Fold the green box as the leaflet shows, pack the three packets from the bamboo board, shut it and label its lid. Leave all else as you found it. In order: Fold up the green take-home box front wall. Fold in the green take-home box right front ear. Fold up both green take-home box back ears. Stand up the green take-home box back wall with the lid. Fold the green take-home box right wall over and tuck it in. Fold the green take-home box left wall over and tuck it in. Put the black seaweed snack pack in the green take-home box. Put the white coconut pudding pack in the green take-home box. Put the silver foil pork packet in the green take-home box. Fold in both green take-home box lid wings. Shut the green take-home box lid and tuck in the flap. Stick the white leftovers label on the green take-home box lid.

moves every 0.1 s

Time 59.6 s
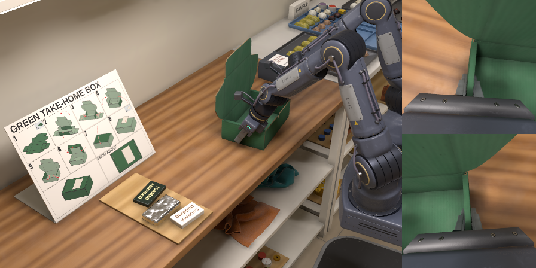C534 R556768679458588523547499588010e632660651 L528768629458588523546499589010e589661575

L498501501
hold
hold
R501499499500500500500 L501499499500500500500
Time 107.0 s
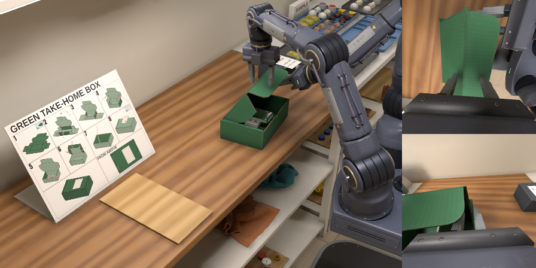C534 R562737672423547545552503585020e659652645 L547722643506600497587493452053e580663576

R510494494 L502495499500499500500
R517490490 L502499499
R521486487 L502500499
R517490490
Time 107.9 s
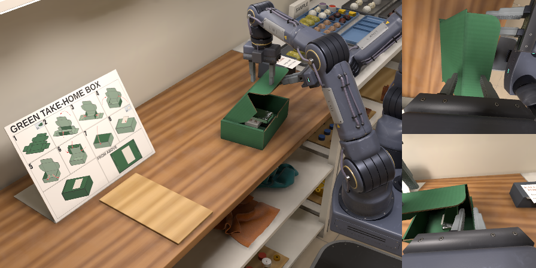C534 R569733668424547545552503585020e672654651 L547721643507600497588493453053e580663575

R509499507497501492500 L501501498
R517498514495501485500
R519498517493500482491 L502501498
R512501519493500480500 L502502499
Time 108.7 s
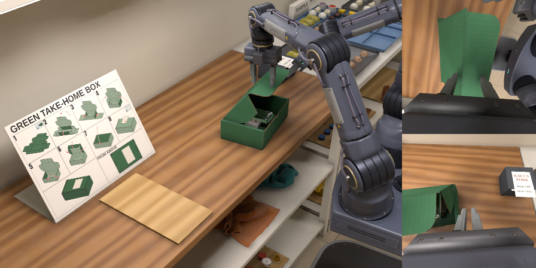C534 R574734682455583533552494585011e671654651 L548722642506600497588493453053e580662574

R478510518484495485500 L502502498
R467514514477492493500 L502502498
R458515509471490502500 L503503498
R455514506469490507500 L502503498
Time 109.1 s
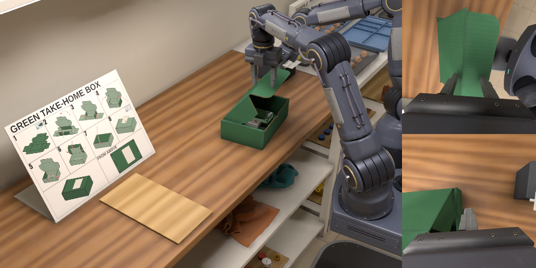C534 R563739688465593507545510589000e647656655 L549723642506600497588493453053e580662574

R455512505470490510500 L502503498
R454511504469490511500 L502502498
R456512500471491510500 L502503498
R458517491474492509500 L503503497
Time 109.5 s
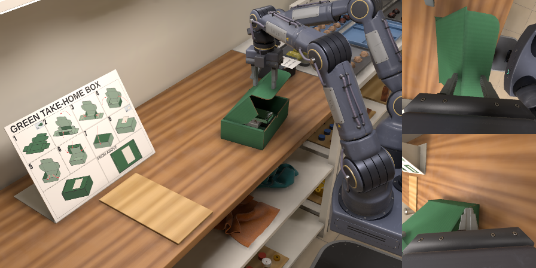C534 R542745691455579458527556578000e629671673 L549724642506600497588493453053e581661573

R465520479482495506500 L503503497
R473523468490498503500 L503502497
R483520463 L502503498
R493518466500500501500 L502503498
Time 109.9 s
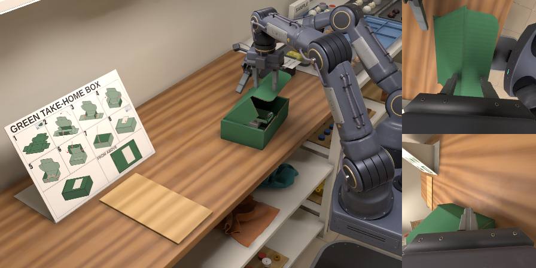C534 R530754680454568443520570568000e619681678 L550726641506600497588493453053e581661572

R498513475 L502503498
R500506488
L500501499
hold
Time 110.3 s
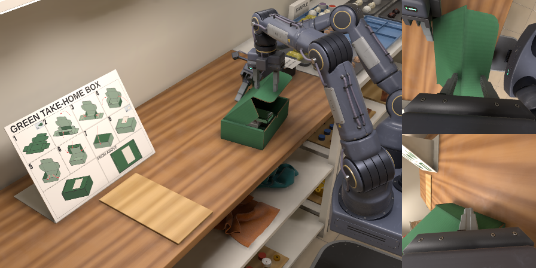C534 R529757674453568443520570568000e619680677 L551726641506600497588493453053e581661572

hold
R502500499 L501508499504500508500
R504500498 L502514498508500515500
R504499497 L502518498510500520500
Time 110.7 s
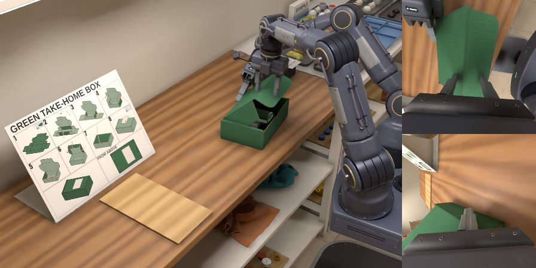C534 R530758674453568443520570568000e619680677 L551729641497600502588504453053e584659568

L500518499510500520500
R502499498 L498518500509500517500
L497517501507500513500
L495516502505500509500
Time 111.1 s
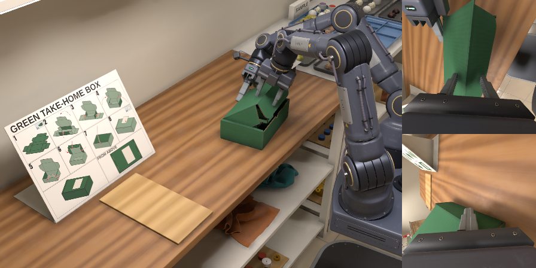C534 R530757674453568444520570568000e620680677 L551736641474596514584529455053e590655562

L495515502503500506500
R502499498 L496513502502499504500
L497512501502499505500
L499511500503500506500
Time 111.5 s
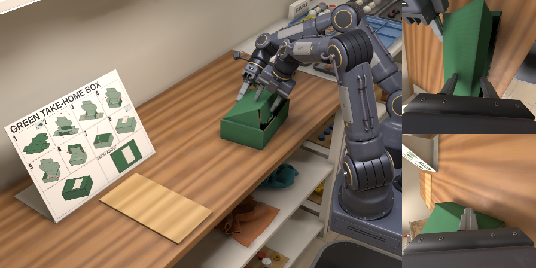C534 R530757674453568444520570568000e620679677 L549742642466592518582538456054e591655563

L500510499504500507500
L501510498503500506497
R501500498 L503509498501500503510
R499500499 L504509497497499495500
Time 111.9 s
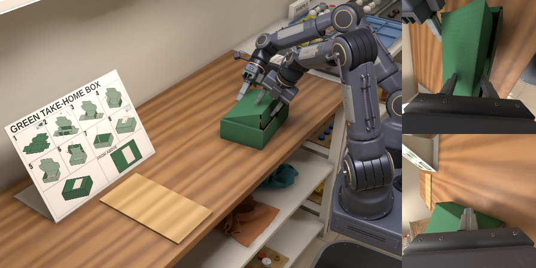C534 R531757674453568444520570568000e620679677 L550745641460589521578545457055e594654563

R499498501 L506509496494499488506
R501488511 L507508496492500484500
R506477522 L508509495491500483513
R514469535499503500500e511495504 L507509496491500482500
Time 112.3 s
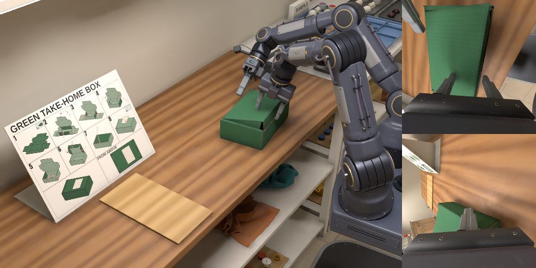C534 R531753678453568444520570568000e621679677 L552749640477597512585526454064e588657566

R523468540497507500510 L507509496491500482500
R534475542494513500507 L505507497491500482500
R544484540492518499509 L503506498491500483500
R548491538491521499500 L501506499494500489500
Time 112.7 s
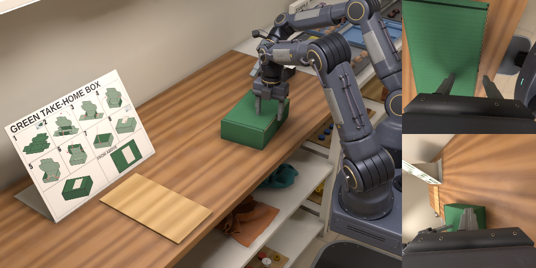C534 R547743697442563448533576556006e632674680 L554752639503600499588497453065e580661572

R549492538491522499512 L500502500498500495488
R549493538492521499500 L496489502501500500500
R550493538491521499504 L491475507503500502476
R550492537491521499500 L484464518507500500500
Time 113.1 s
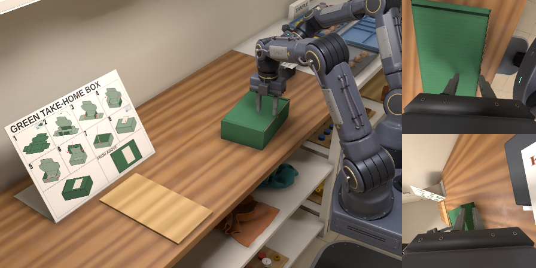C534 R567740713429558461548581533016e648669680 L552746641502600501588498453041e579662572

R551492538491522499504 L479460529511500497488
R548493538492521499500 L476466533513500495500
R549494538491521500503 L478472533513500494496
R548493537492521500500 L483479526511500495500
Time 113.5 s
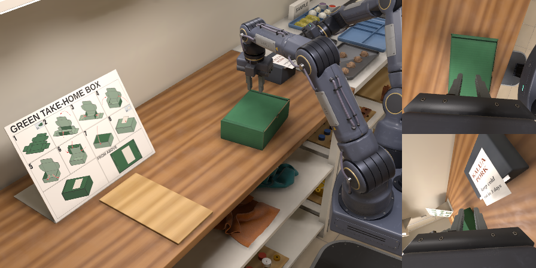C534 R588738729419554477554584507023e658666679 L543733655510598518588500453030e574665575

R544493533492519499500 L489485518508500496500
R537494528494516499500e506499500 L494491509
R528496521495512499500
R514498510
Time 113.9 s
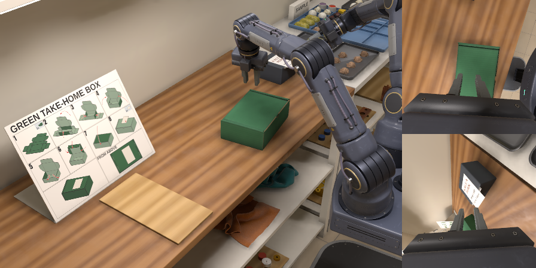C534 R602736740417554489555583488023e662665678 L540730659512597523588500453030e571668577

R506499503499502500503
R501499499
hold
hold
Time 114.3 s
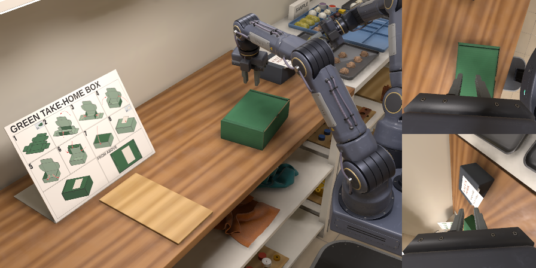C534 R602736740416554490555583488025e663665679 L540730659512597523588500453030e571668577

R500499499501500500503
hold
hold
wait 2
R497509497499500508500
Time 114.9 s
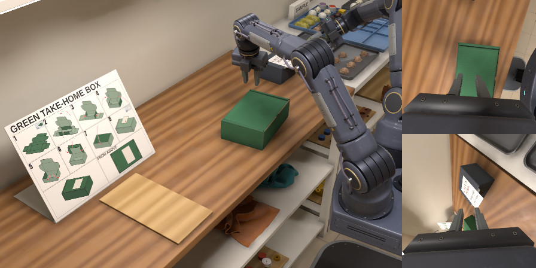C534 R602736740416554490555583488026e663665678 L540730659512597523588500453030e571668577

R495519496497499516500
R495525497496499521500
R493524497497499521500
R489520496498500518500
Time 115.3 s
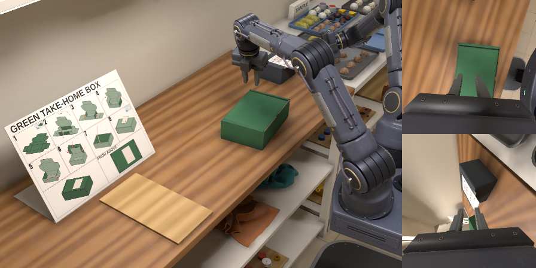C534 R600745739406530487532594485026e661674689 L540730659512597523588500453030e571668577

R484516495499500513500
R482510495499500507500
R481505497500500502474
R488501497
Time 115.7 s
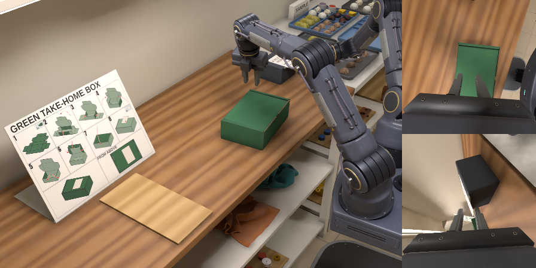C534 R594750738403519487521596484026e659680695 L540730659512597523588500453030e571668577

R497499498
hold
hold
hold
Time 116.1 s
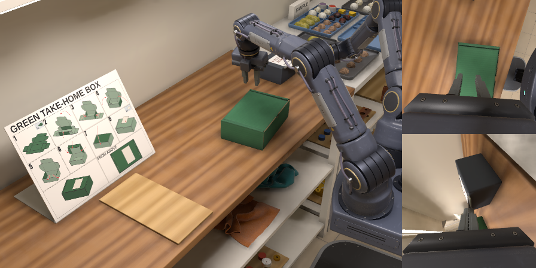C534 R592750738403519487521597484000e659680695 L540730659512597523588500453030e571668577

hold
hold
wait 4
R501482498
R500466495
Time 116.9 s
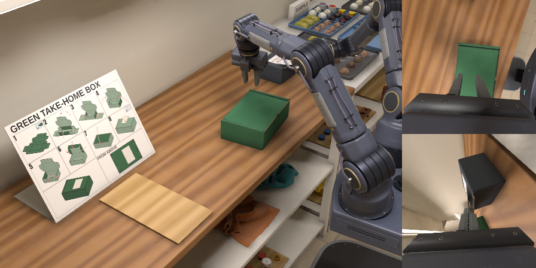C534 R592748738403519487521596484000e659679694 L540730659512597523588500453030e571668577

R494460480501499501500
R486466462
R480480448501497502500
R478491440501496502500
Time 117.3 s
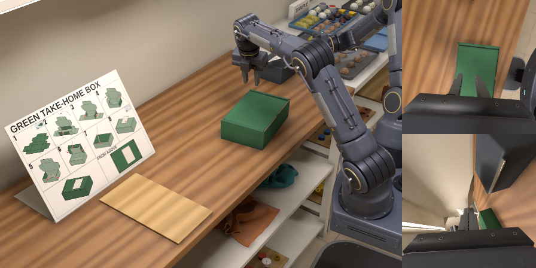C534 R586735722403517484519597486000e663668683 L540730659512597523588500453030e571668577

R477498438501496502500
R477499438501496501500
R477499437501496501500
R477499438501496501500
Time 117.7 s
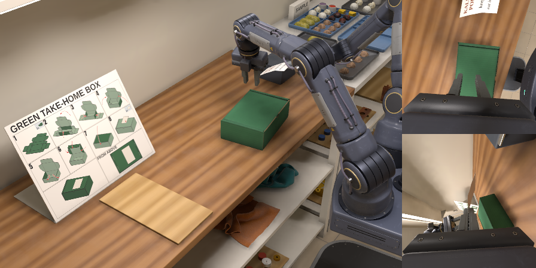C534 R577735700403516480518598488000e664663675 L540730659512597523588500453030e571668577

R477499438501496502500
R477499438501496502500
R477499437501496501500
R477499437501496501500
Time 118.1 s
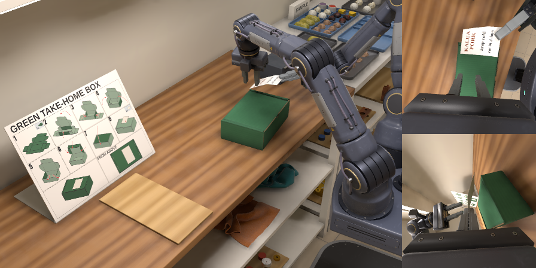C534 R565735671404514474517598490000e662661672 L540730659512597523588500453030e571668577

R479500443501496501500
R482503449501497501500
R488510465501498501500
R494515481
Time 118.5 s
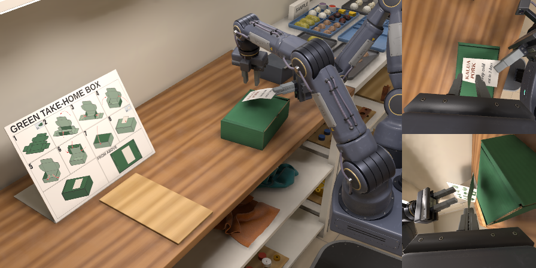C534 R558738654405513471516598492000e655662672 L540730659512597523588500453030e571668577

R498511493
L501499499
hold
hold
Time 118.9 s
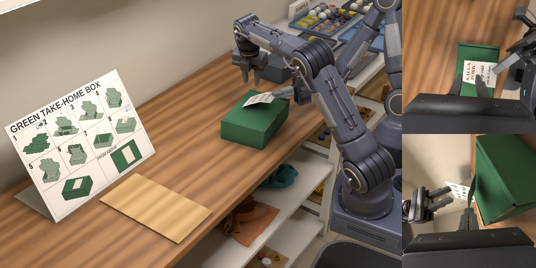C534 R558740653405513471516598492000e651664674 L540730659512597523588500453030e571668577

hold
hold
hold
R501509499 L501514500
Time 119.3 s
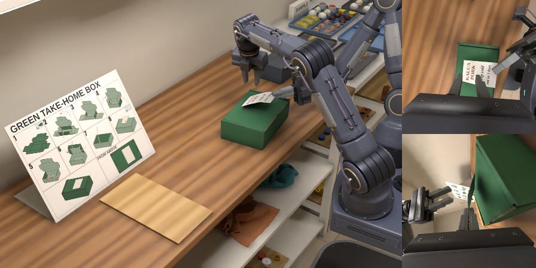C534 R558740653405513471515598492000e652664674 L540730659512597523588500453030e571668577

R501518499500501500500 L502528500500501500500
R501521500e477513510 L501537500
R501517499e481511508 L501536499
R501511499e487509506 L501531499
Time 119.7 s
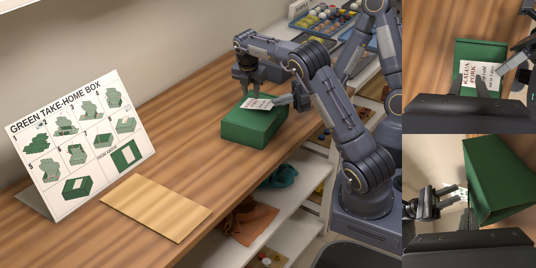C534 R558748653405513472515598492000e644668678 L541745659513597522588500452030e569669578

R501507499e493506505 L501525499
Re497503501 L500517499
R500500499500500500510 L500512499
R500499499500500500508 L500507499
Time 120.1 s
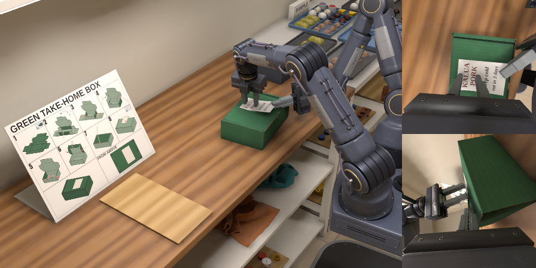C534 R558749653405513472516598492001e643669679 L541751659513597523588500452030e568671579

L500506499
hold
R502500500
R506499501
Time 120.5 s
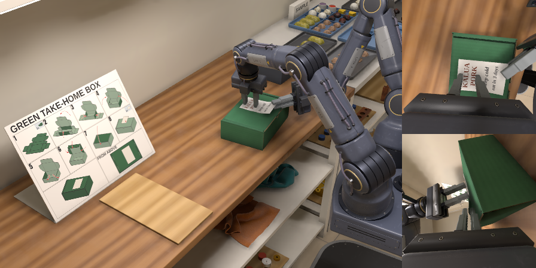C534 R558749653405513472515598492006e643669679 L541751659512597523588500452029e568671579

R512497503
R520495505
R525492509500500500509 L501504499
R523483516 L502500498
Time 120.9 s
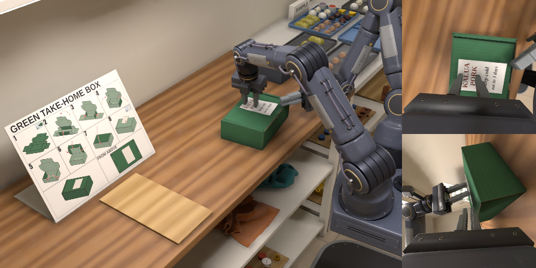C534 R566747655405513472516598492006e649667678 L541751659512597523588501452029e568671579

R519474523500500500518 L504495497
R516467527 L511491493
R516466527500500501523 L518489490
R514470524 L522496488e513487489
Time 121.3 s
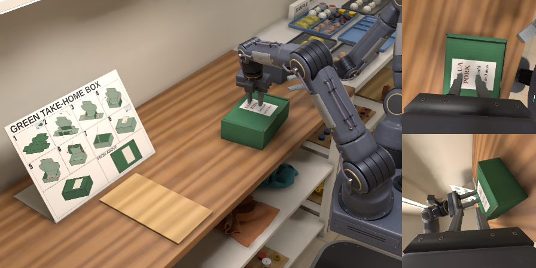C534 R573735666405512472515598492030e665660669 L544749657512597522588500452030e570668576

R511478519500500500500 L522504488
R506487510 L515509492
L507509495
L502508498
